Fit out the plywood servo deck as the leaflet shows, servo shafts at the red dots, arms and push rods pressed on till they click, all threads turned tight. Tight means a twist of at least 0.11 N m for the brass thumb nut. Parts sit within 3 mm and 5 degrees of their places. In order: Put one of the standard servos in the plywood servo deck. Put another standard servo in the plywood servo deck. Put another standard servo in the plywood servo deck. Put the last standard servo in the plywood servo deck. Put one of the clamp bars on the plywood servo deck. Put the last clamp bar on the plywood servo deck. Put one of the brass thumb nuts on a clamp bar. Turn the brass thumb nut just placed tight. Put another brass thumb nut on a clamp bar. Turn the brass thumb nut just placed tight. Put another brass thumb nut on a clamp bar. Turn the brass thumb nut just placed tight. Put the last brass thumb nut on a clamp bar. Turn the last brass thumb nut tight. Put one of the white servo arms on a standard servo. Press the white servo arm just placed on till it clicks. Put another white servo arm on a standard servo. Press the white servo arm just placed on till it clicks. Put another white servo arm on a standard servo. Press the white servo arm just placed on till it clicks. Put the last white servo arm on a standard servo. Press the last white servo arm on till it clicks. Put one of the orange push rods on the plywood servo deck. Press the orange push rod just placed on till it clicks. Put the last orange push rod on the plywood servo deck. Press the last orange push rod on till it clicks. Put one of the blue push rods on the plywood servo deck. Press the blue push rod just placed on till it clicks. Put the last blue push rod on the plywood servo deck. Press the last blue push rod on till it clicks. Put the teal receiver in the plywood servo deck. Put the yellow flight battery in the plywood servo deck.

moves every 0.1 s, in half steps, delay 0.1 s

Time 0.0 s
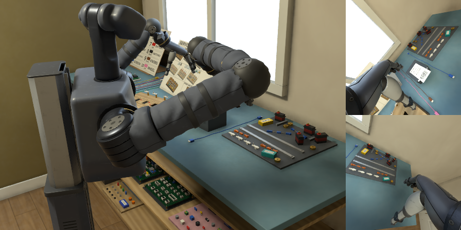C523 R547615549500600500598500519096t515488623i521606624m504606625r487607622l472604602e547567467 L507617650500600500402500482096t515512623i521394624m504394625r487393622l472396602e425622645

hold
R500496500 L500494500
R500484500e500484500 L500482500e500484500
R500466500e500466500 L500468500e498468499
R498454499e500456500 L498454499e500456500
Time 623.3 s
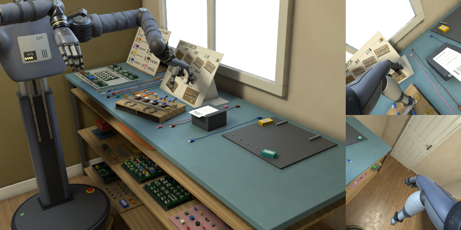C523 R409590602500600499552500415096t515488623i521606624m504606625r487607622l472604602e332542574 L509641683502600499413501450090t516508624i521397625m505407626r490460566l478461560e463573746

Lt498503499
hold
hold
Li500497499 B501500500
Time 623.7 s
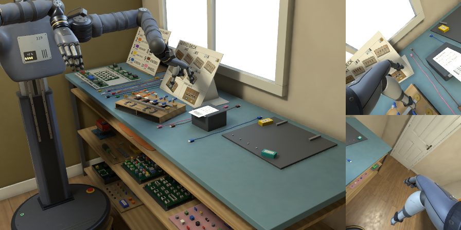C523 R409590602500600499552500415096t515488623i521606624m504606625r487607622l472604602e332542574 L509641683502600499413501450096t515512623i524397625m506395625r490460566l478461560e463573746

B507500500
B517500500
B527500500
B536500500
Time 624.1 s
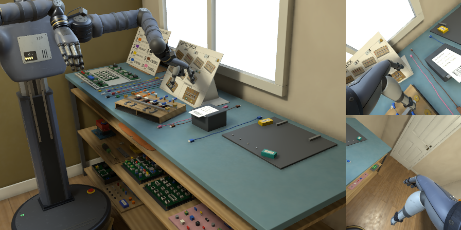C523 R410589601500600499552499415096t515488623i521606624m504606625r487607622l472604602e334542571 L510641681502600499413501450096t515512623i524396625m506394625r490460566l478461560e465573743

B545500500
B552500501
B558500501
B563500501
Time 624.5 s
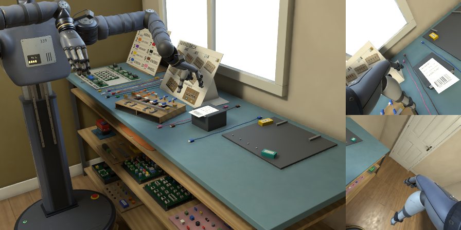C523 R420590584500600499552499415096t515488623i521606624m504606625r487607622l472604602e343542556 L520641664502600499413501450096t515512623i524396625m506394625r490460566l478461560e475573727

B567500501
B569500501
B570500501
B569500501
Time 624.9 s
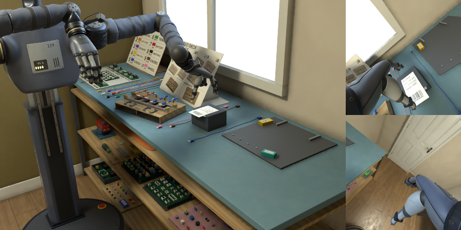C523 R435590560500600499552500415096t515488623i521606624m504606625r487607622l472604602e358542532 L534641641502600499413501450096t515512623i524396625m506394625r490460566l478461560e489573704

B566500501
B562500500
B557500500
B550500501
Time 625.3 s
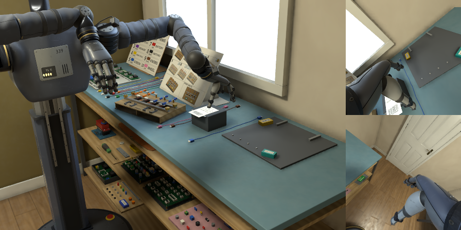C523 R450590536500600500552500415096t515488623i521606624m504606625r487607622l472604602e373542507 L549642616502600499413501450096t515512623i524396625m506394625r490460566l478461560e504573679

B542500501
B534500500
B525500500
B515500500
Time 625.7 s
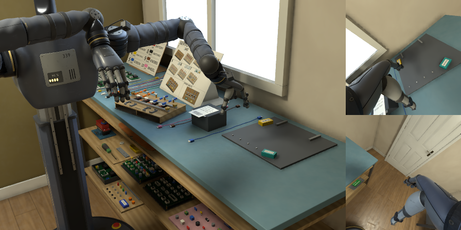C523 R461590519499600500552500415096t515488623i521606624m504606625r487607622l472604602e383542491 L559642600501600500413501450096t515512623i524396625m506394625r490460566l478461560e514573664

hold
hold
hold
hold
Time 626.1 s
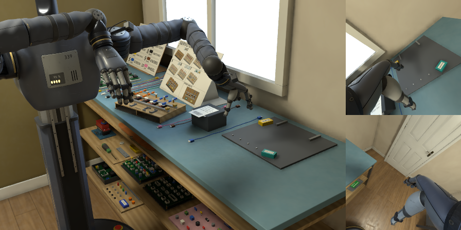C523 R462590516500600500553500415096t515488623i521606624m504606625r487607622l472604602e385542488 L561642597502600499413501450096t515512623i524396625m506394625r490460566l478461560e516573660

hold
L509504489500498500500t500499500i500502500m500503500
L518508483500494500500t500491501i500510500m500511500
L532516470502490501500t500489501i500511500m500513500
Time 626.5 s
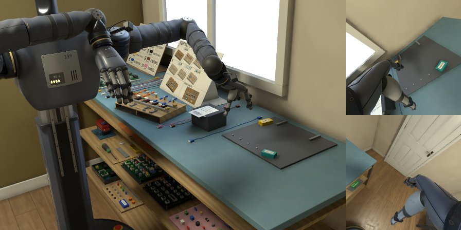C523 R462590517500600499553500415096t515488623i521606624m504606625r487607622l472604602e385542488 L561642597502600499414501450096t515512623i524396625m506394625r490460566l478461560e516573660

L547524458502484501500t500485501i500508499m500513500
L558534444500476500500t500487500i500509499m500513500
L563542435500470500500t500487500i500512500m500512500
L564546433500470500500t500487500i500513500m500512500
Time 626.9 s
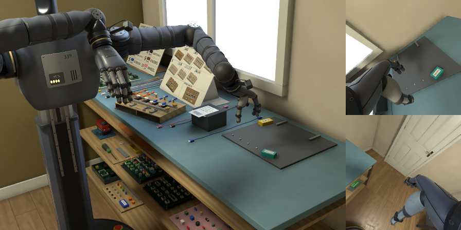C523 R462590517500600499552500415096t515488623i521606624m504606625r487607622l472604602e385542488 L571647588501600500420501439071t515496624i523409625m506411625r490460566l478461560e523579647

L562546437500470500500t500488500i500512500m500511500
L553546448500474500500t500497500i500501500m500501500r500500499l501500499
L539548458500480500500i500502500m500502500r500499500l501500500
L524546475501488498500t500498500i500503500m501502500e500522439
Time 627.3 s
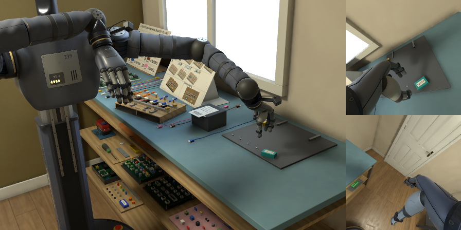C523 R462590517500600499552500415096t515488623i521606624m504606625r487607622l472604602e385542488 L584657575499600500435499424044t515483624i523423625m506424625r490460566l479461560e528589624

L513540487
L508528495499498497500t500495500m500503500
L502520501t500496500i500502500m500502500r500500499l500500499
L500510500t500499500i501500500m500501500r500501500l499500500
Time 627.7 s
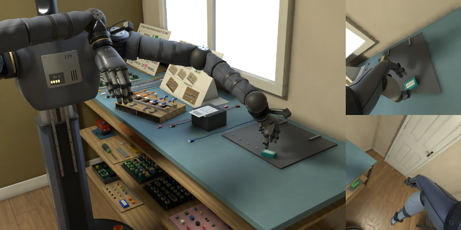C523 R462590517500600499552500415096t515488623i521606624m504606625r487607622l472604602e385542488 L588666571500600500440500420040t515481624i523426625m507426625r490459566l479461560e527593614

Ll499500500
Li500499500l500500501
Ll501500500
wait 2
L499506502
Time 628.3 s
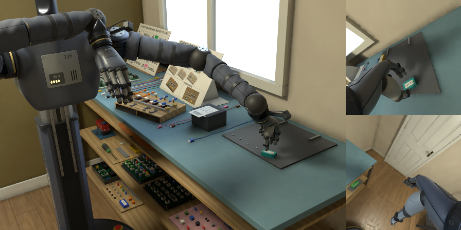C523 R462590517500600499552500415096t515488623i521606624m504606625r487607622l472604602e385542488 L588667571500600500440500420039t515480624i524426625m507427625r490460566l479461560e527594614

L499512502
L498520503
L498526503
L499524502
